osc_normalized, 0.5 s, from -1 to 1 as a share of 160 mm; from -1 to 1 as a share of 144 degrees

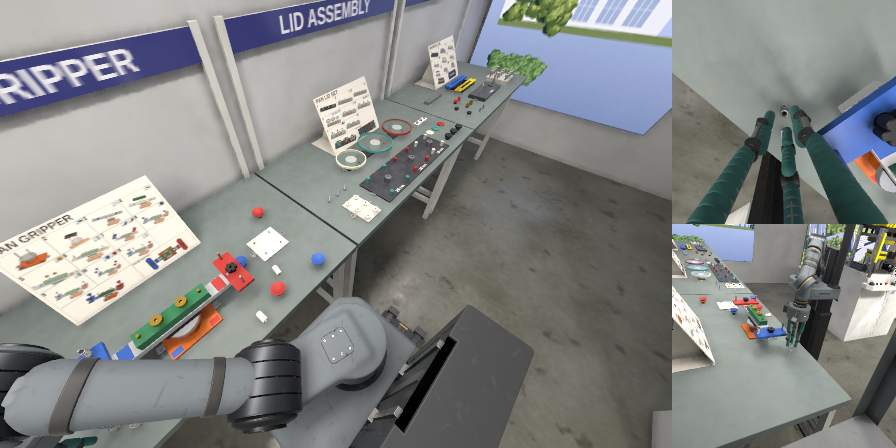R 388 493 64, 1 0 -100, 100 4 1, 29. Base. Camera -7 113 793, 44 -47 -77, -73 -69 0

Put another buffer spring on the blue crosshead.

[-0.009, -0.011, -0.230, 0.000, 0.000, 0.000, 0.55, 0.000, 0.000, 0.000]
